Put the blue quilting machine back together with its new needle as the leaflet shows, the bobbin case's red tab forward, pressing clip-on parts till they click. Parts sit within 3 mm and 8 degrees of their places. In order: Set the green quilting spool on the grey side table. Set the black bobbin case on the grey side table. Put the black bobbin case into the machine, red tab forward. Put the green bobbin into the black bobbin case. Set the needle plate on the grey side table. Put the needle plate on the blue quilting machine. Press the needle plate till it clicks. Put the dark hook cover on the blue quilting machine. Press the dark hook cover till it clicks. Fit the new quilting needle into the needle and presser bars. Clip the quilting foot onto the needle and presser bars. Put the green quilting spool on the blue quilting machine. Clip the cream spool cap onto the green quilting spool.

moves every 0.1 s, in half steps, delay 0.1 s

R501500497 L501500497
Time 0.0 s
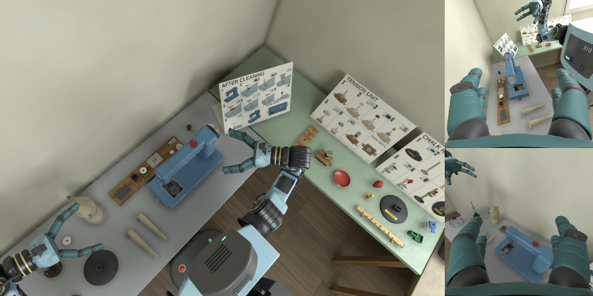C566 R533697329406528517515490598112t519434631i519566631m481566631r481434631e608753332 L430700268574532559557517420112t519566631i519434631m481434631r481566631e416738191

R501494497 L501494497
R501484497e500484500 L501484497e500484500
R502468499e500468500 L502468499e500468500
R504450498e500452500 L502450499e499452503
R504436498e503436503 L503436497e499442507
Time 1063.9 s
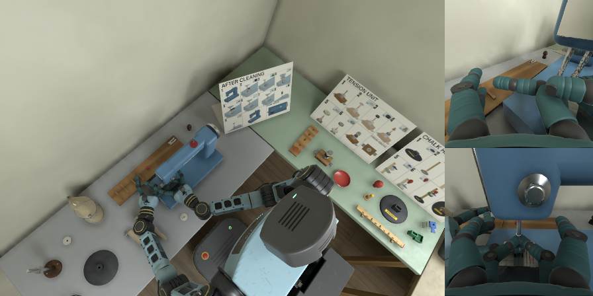C566 R475794330427521565566500575112t519434631i519566631m481506630r481495629e588763307 L457801331504515599600494497026t519476604i519434631m481434631r481577627e494758221

Rm500505500r500494500
Rm500504501r500495501
hold
Rr500498501
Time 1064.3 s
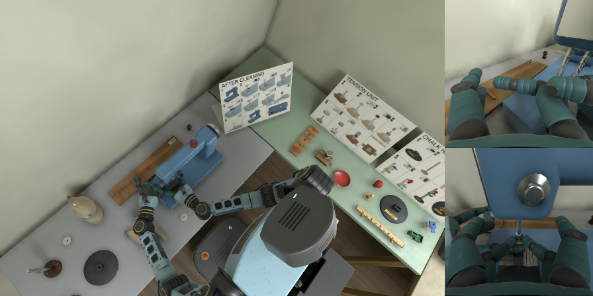C566 R476794330427521565566500575112t519434631i519566631m481513631r481488630e588763307 L457801331504514599600494497026t519476604i519434631m481434631r481576627e494758221

Rr500499501
hold
hold
R507498497
R510498494
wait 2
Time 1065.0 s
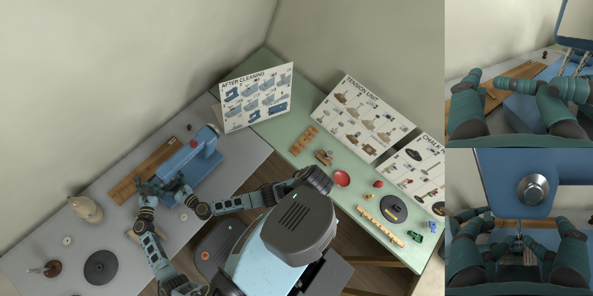C566 R476794329427521565566500575112t519434631i519566631m481513631r481486631e589763307 L457801331504514599600494497026t519476604i519434631m481434631r481576627e494758221

hold
hold
Rm500498500r500502500
hold
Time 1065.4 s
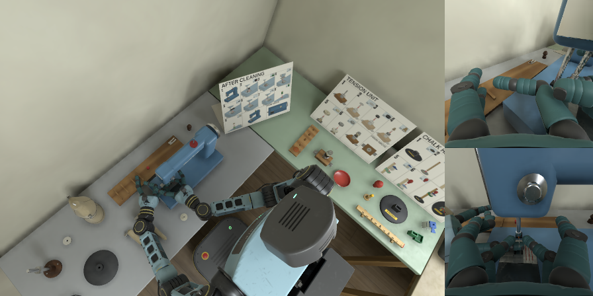C566 R477794329427521565566500575112t519434631i519566631m481513631r481487631e589763307 L457801331504515599600494497026t519476604i519434631m481434631r481576627e494758221

hold
Rr500502500
Rm500499500
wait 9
Rm500497500r500503500
hold
Rr500503499
Rm500497499r500503499
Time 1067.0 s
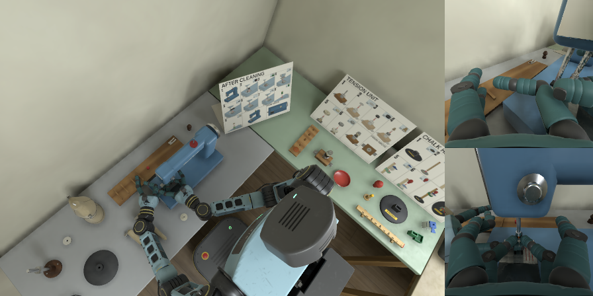C566 R476794329427521565566500575112t519434631i519566631m481509631r481491631e589763307 L457801331504514599600494497026t519476604i519434631m481434631r481576627e494758221

hold
hold
Rm500496499r500503499
hold
Rr500504499
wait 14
L500500500501500502500
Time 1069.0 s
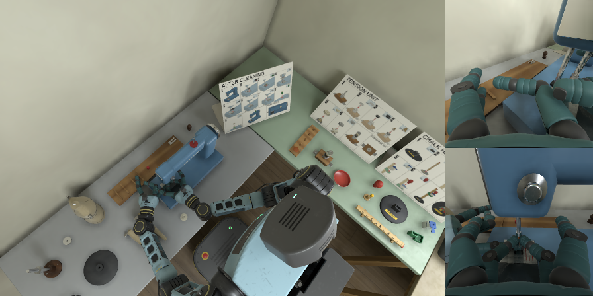C566 R476794329427521565566500575112t519434631i519566631m481507631r481493631e589763307 L457801331504515599600494497026t519476604i519434631m481434631r481576627e494758221

L498500501
L494500496
L493500492501500502500
R502498499 L494500485
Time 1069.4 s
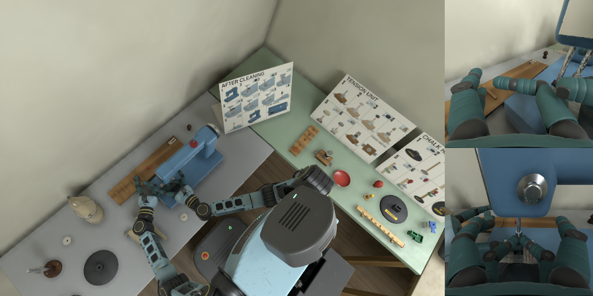C566 R476794329427521565566500575112t519434631i519566631m481507631r481493631e589763307 L456802331504514599600495497026t519476604i519434631m481434631r481577627e494758221

R500496500 L497500482
L502498484499500503500
R500496500 L504498488
R500498500
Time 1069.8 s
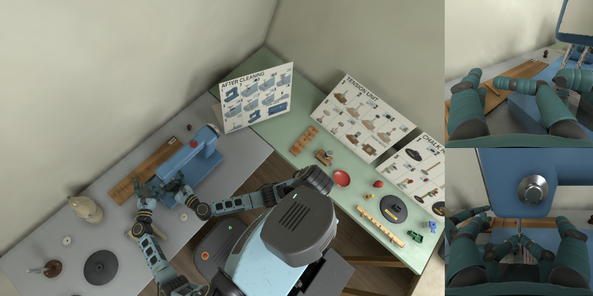C566 R476794329427521565566500575112t519434631i519566631m481507631r481493631e589763307 L455802328503514599600496497026t519476604i519434631m481434631r481577627e493758219

hold
hold
hold
hold
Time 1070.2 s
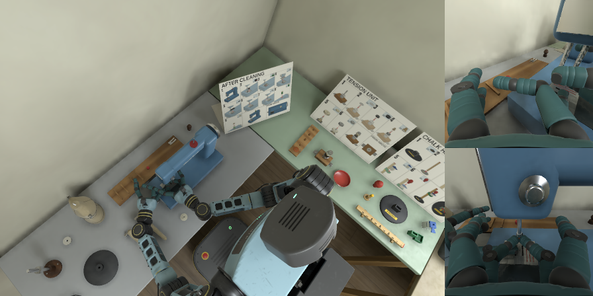C566 R476794329427521565566500575112t519434631i519566631m481507631r481493631e589763307 L455802328503515599600496497026t519476604i519434631m481434631r481577627e494758219

hold
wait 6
L503500501
L501504502
L504504505
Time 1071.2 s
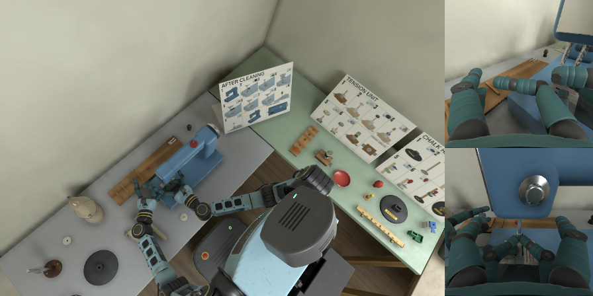C566 R476794329427521565566500575112t519434631i519566631m481507631r481493631e589763307 L455802328503515599600496497026t519476604i519434631m481434631r481577627e494758219

L504502505
L507500506
L509500507501500502500r500501500
L510500509
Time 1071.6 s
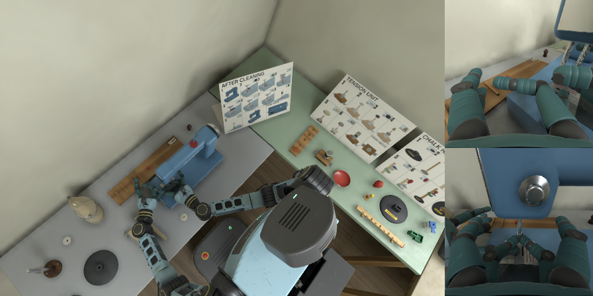C566 R476794329427521565566500575112t519434631i519566631m481507631r481493631e589763307 L455802329503514599600496497026t519476604i519434631m481434631r481577627e494758220

L510500509
L509500507
hold
hold
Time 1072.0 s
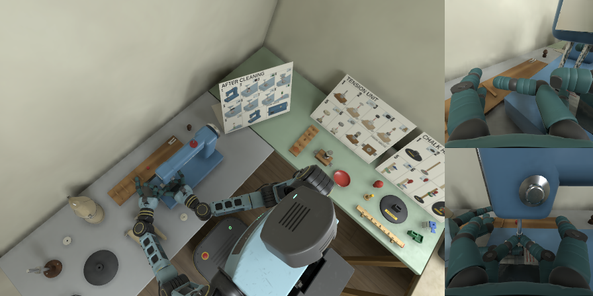C566 R476794329427521565566500575112t519434631i519566631m481507631r481493631e589763307 L456802330504514599600496497026t519476604i519434631m481434631r481578627e494759221

hold
hold
L504500498
hold
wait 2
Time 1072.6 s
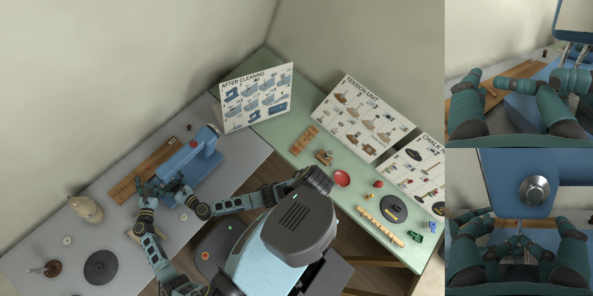C566 R476794329427521565566500575112t519434631i519566631m481507631r481493631e589763307 L457802330504514599600496497026t519476604i519434631m481434631r481578627e494759221

hold
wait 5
L502498499500500500500
L502498499499500498500
L502496499500500496500
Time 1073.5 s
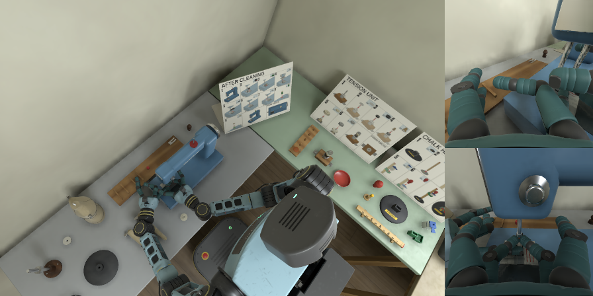C566 R476794329427521565566500575112t519434631i519566631m481507631r481493631e589763307 L456802330504514599600495497026t519476604i519434631m481434631r481578627e494759221

L502494499500500494500
hold
hold
hold
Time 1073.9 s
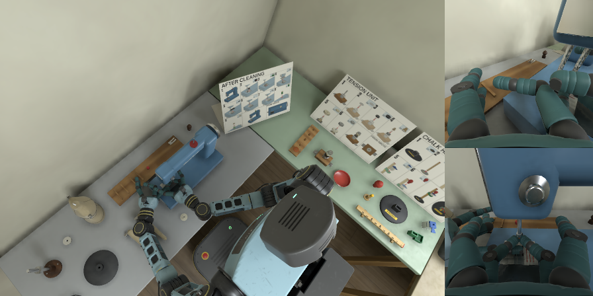C566 R476794329427521565566500575112t519434631i519566631m481508631r481493631e589763307 L456802330504514599600493497026t519476604i519434631m481434631r481578626e494759220

Lr500501500
hold
hold
hold
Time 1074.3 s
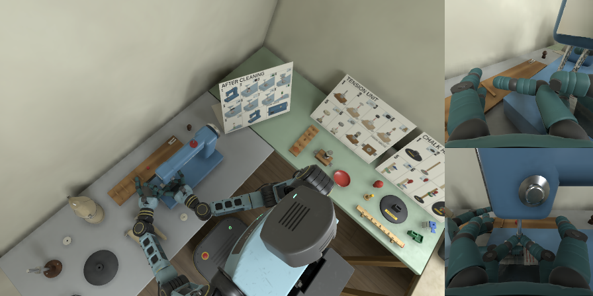C566 R476794329427521565566500575112t519434631i519566631m481508631r481493631e589763307 L456802330504514599600492497026t519476604i519434631m481434631r481579626e494759220

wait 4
L502500499501500502500
L502500499502500504500
L500500496
L498500494
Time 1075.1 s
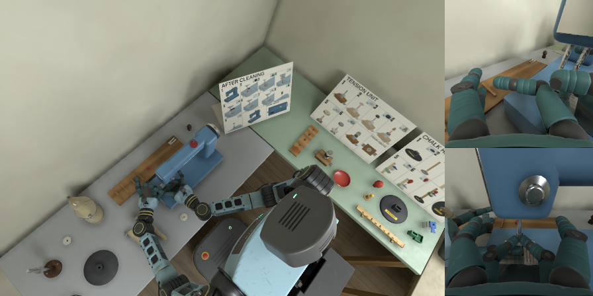C566 R476794329427521565566500575112t519434631i519566631m481508631r481493631e589763307 L456802330504514599600494497026t519476604i519434631m481434631r481579626e494759220

L493500492
L488498492
L491498493
hold
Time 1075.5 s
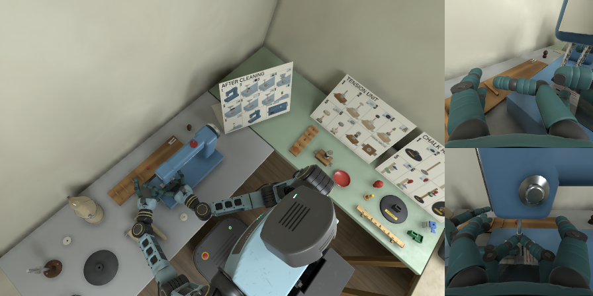C566 R476794329427521565566500575112t519434631i519566631m481508631r481493631e589763307 L455802329504514599600494497026t519476604i519434631m481434631r481579626e494758220

hold
hold
hold
hold
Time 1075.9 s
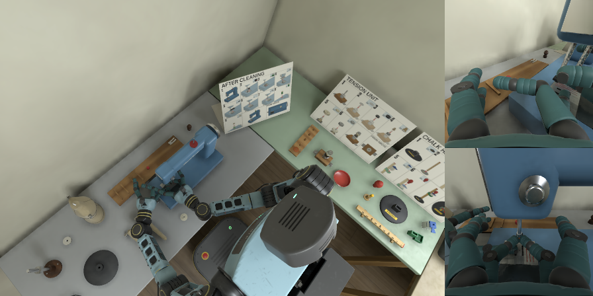C566 R476794329427521565566500575112t519434631i519566631m481508631r481493631e589763307 L454802328504514599600494497026t519476604i519434631m481434631r481579626e493758220

hold
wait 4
L499498503
L497498503
hold
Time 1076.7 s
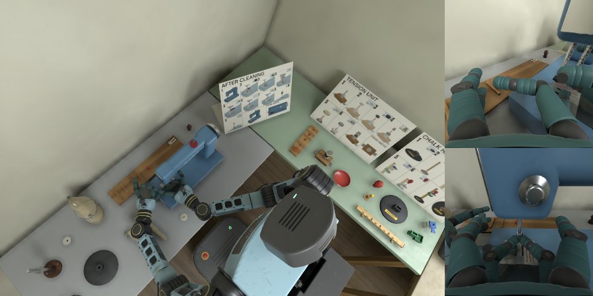C566 R476794329427521565566500575112t519434631i519566631m481508631r481493631e589763307 L454802328504514599600494497026t519476604i519434631m481434631r481579626e493758221

L502498504499500503500
hold
hold
hold
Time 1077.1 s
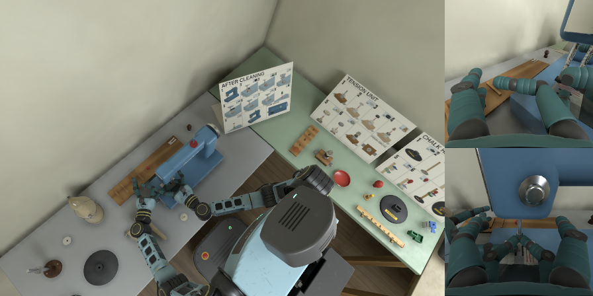C566 R476794329427521565566500575112t519434631i519566631m481508631r481493631e589763307 L454802329504514599600495497026t519476604i519434631m481434631r481579626e493758221

L502500499
hold
hold
hold
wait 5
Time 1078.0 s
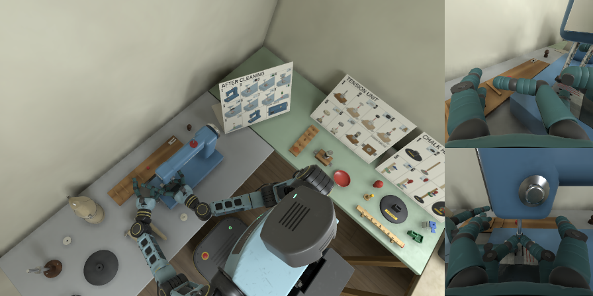C566 R476794329427521565566500575112t519434631i519566631m481508631r481493631e589763307 L454802329504514599600495497026t519476604i519434631m481434631r481579626e493758221

L504498500501500502500
L507498501
L508500503
L509500505499500503500
L509500505
L509498507
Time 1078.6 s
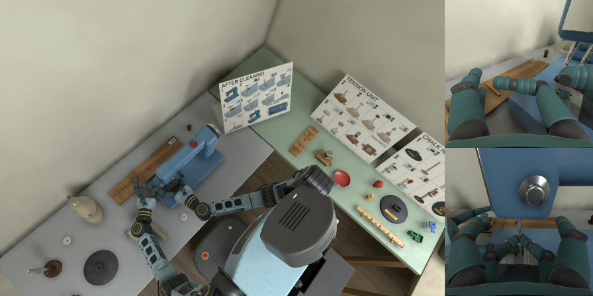C566 R476794329427521565566500575112t519434631i519566631m481508631r481493631e589763307 L455802330504514599600495497026t519476604i519434631m481434631r481579626e493758221

L509500507501500502500
L509500507
hold
L506500504
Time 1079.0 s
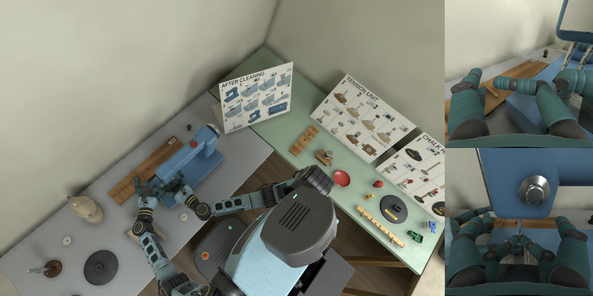C566 R476794329427521565566500575112t519434631i519566631m481508631r481493631e589763307 L456802331504514599600496497026t519476604i519434631m481434631r481579626e494758222

hold
hold
hold
hold
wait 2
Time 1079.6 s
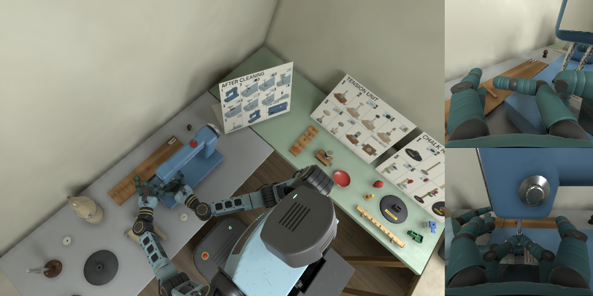C566 R476794329427521565566500575112t519434631i519566631m481508631r481493631e589763307 L456802331504514599600496497026t519476604i519434631m481434631r481579626e494758222

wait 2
L502498499
L500498500500498500500
L500498500499498498500
L500496500500500496500
hold
L502494499500500496500e490496497
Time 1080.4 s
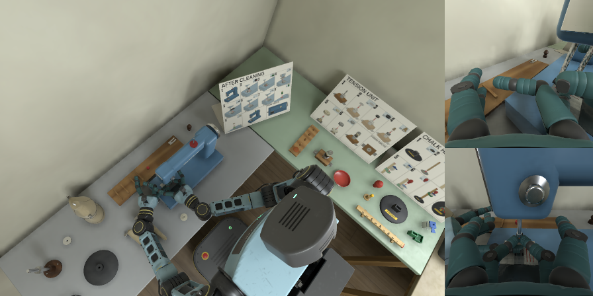C566 R476794329427521565566500575112t519434631i519566631m481508631r481493631e589763307 L456802331504514599600495497026t519476604i519434631m481434631r481579626e494758222

hold
hold
hold
hold
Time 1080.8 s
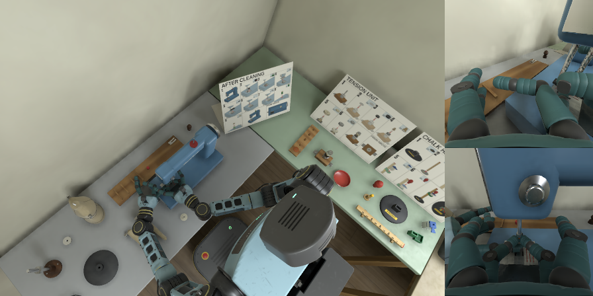C566 R476794329427521565566500575112t519434631i519566631m481508631r481493631e589763307 L456802331504514599600494497026t519476604i519434631m481434631r481577627e493758221

hold
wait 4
Lr500501500
L504498498499500498500
L506498498
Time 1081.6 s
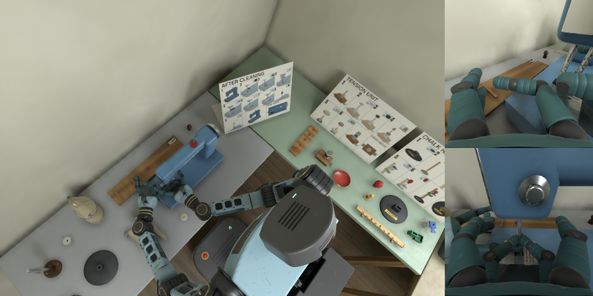C566 R476794329427521565566500575112t519434631i519566631m481508631r481493631e589763307 L456802331504514599600494497026t519476604i519434631m481434631r481577627e493758221

hold
L505498496
hold
hold
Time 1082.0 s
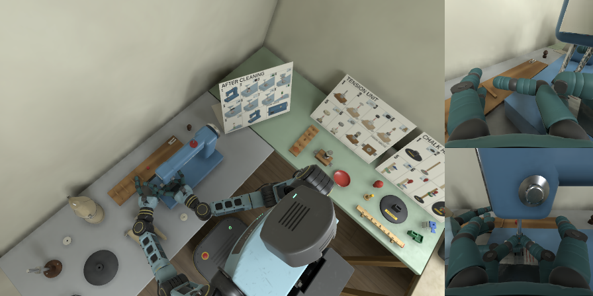C566 R476794329427521565566500575112t519434631i519566631m481508631r481493631e589763307 L456802331504514599600494497026t519476604i519434631m481434631r481577627e493758221

hold
L504498498500500500500
hold
hold
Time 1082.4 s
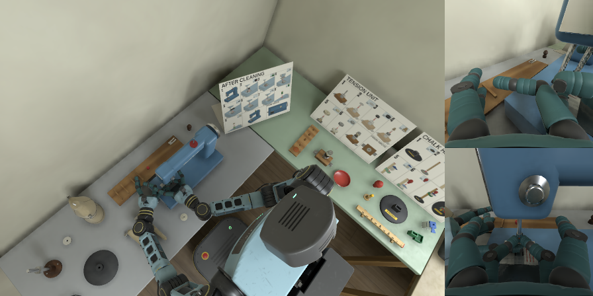C566 R476794329427521565566500575112t519434631i519566631m481508631r481493631e589763307 L456802330504514599600494497026t519476604i519434631m481434631r481577627e493758221

Lr500501500
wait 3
L502498499501500502500
hold
L504500498
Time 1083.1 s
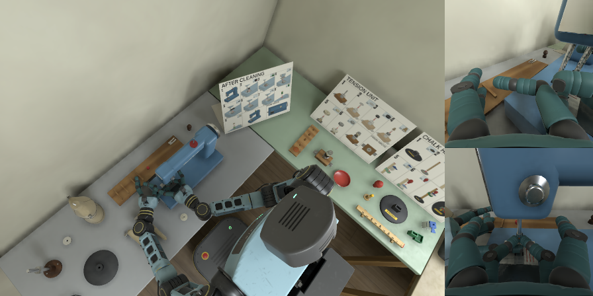C566 R476794329427521565566500575112t519434631i519566631m481508631r481493631e589763307 L456802330504514599600495497026t519476604i519434631m481434631r481577627e493758221

hold
hold
hold
hold
hold
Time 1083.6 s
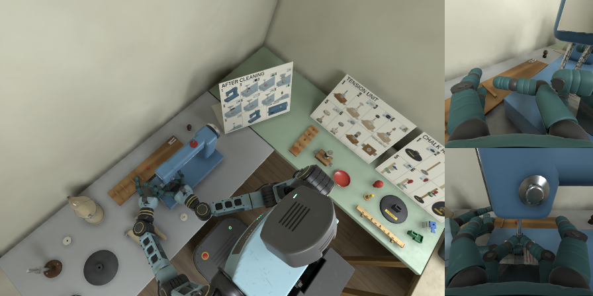C566 R476794329427521565566500575112t519434631i519566631m481508631r481493631e589763307 L456802330504514599600495497026t519476604i519434631m481434631r481577627e494758221

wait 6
L504498498501500502500
R501498502
hold
hold
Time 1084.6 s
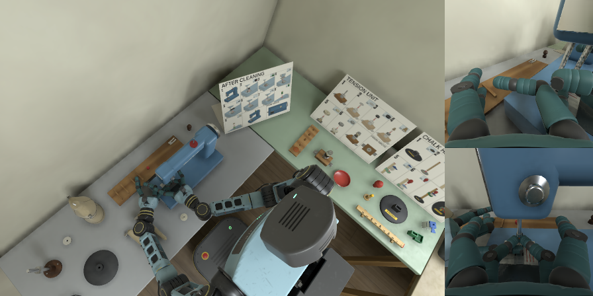C566 R476794329427521565566500575112t519434631i519566631m481508631r481493631e589763307 L456802330503514599600495497026t519476604i519434631m481434631r481577627e494758221

hold
hold
hold
hold
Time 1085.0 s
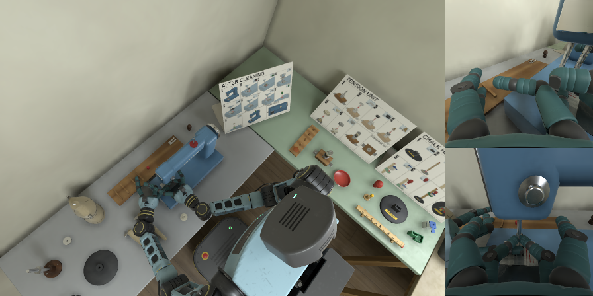C566 R476794329427521565566500575112t519434631i519566631m481508631r481493631e589763307 L456802330503514599600495497026t519476604i519434631m481434631r481577627e494758221

hold
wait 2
L501500502
L500500504
hold
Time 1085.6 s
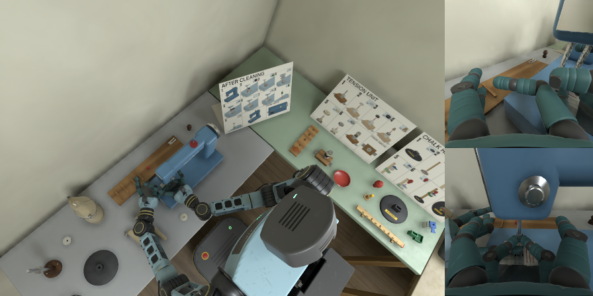C566 R476794329427521565566500575112t519434631i519566631m481508631r481493631e589763307 L456802330504514599600495497026t519476604i519434631m481434631r481577627e494758221

L501498502
Lr500499501
hold
Lr500499500
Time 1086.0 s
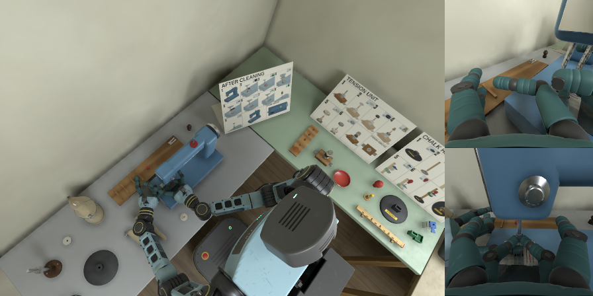C566 R476794329427521565566500575112t519434631i519566631m481508631r481493631e589763307 L456802331504514599600495497026t519476604i519434631m481434631r481578627e494758221

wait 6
L503500501499500503500
hold
L501500502
L499500503
L497500503
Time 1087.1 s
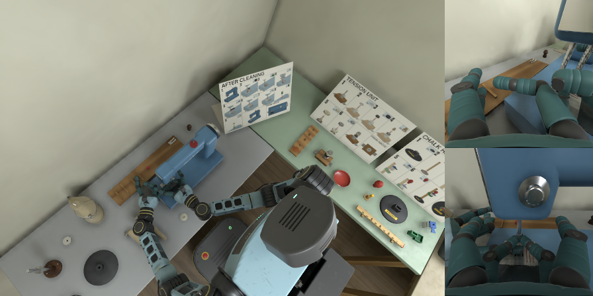C566 R476794329427521565566500575112t519434631i519566631m481508631r481493631e589763307 L456802331504514599600496497026t519476604i519434631m481434631r481578626e493758222

L498500505
hold
Lr500499501
L502500499
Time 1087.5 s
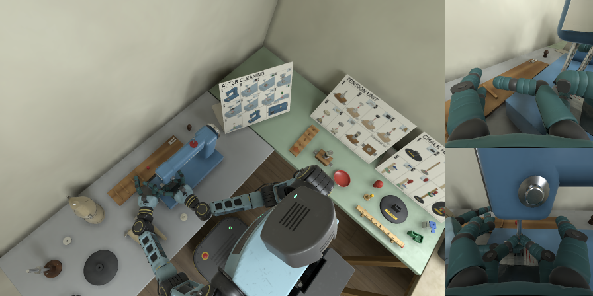C566 R476794329427521565566500575112t519434631i519566631m481508631r481493631e589763307 L455802331504514599600496497026t519476604i519434631m481434631r481579626e493758222

L504500498
L505500496
hold
hold
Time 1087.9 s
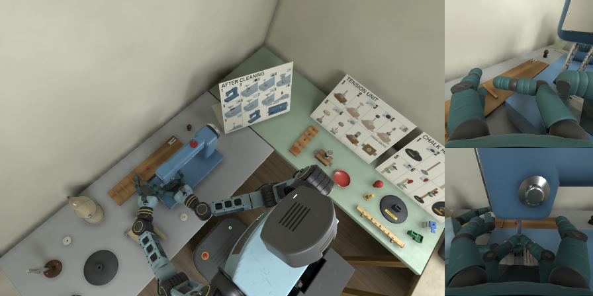C566 R476794329427521565566500575112t519434631i519566631m481508631r481493631e589763307 L456802331504514599600496497026t519476604i519434631m481434631r481579626e493758222

hold
L504500498
hold
hold
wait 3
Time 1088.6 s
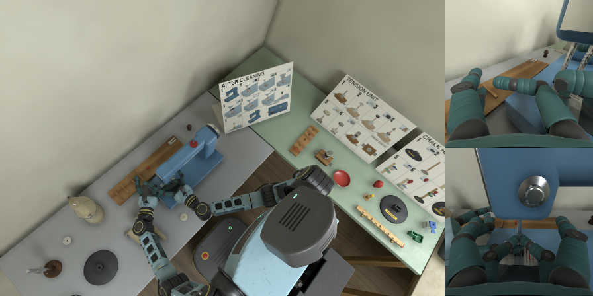C566 R476794329427521565566500575112t519434631i519566631m481508631r481493631e589763307 L456802331503514599600495497026t519476604i519434631m481434631r481578626e493758222

hold
hold
Lr500501499
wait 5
Lr500501499
hold
hold
L504498498500500500500
L502498499499500498500
L502496499501500497500
L502496499500500496500
L502494499
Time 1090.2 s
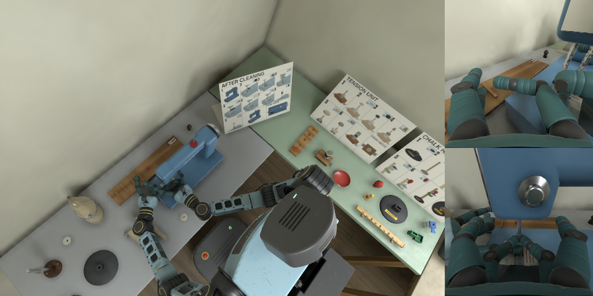C566 R476794329427521565566500575112t519434631i519566631m481508631r481493631e589763307 L456802331503514599600494497026t519476604i519434631m481434631r481579626e493758222

Lr500501499
hold
L502496499499500498500
Lr500499500
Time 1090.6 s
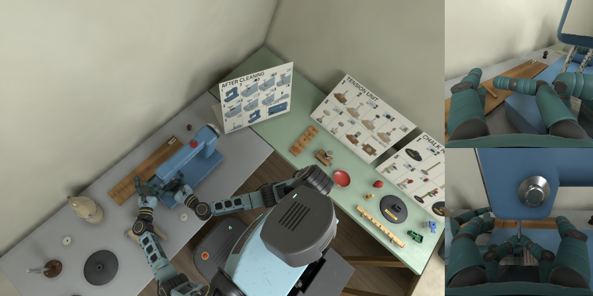C566 R476794329427521565566500575112t519434631i519566631m481508631r481493631e589763307 L456802331504514599600493497026t519476604i519434631m481434631r481580625e493758221

hold
Lr500499501
hold
hold
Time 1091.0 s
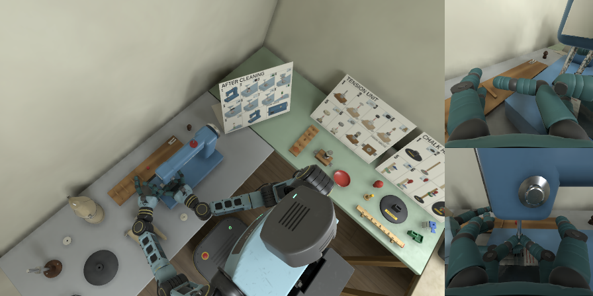C566 R476794329427521565566500575112t519434631i519566631m481508631r481493631e589763307 L456802331504515599600492497026t519476604i519434631m481434631r481580625e493758221

Lr500499500
hold
Lr500499500
hold
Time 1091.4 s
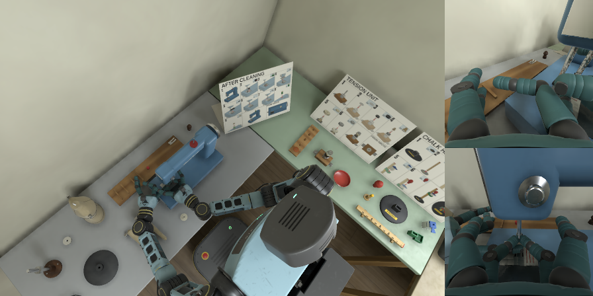C566 R476794329427521565566500575112t519434631i519566631m481507631r481493631e589763307 L456802331504515599600492497026t519476604i519434631m481434631r481580625e493758221

hold
L503500501
L503500503
hold
L503498501
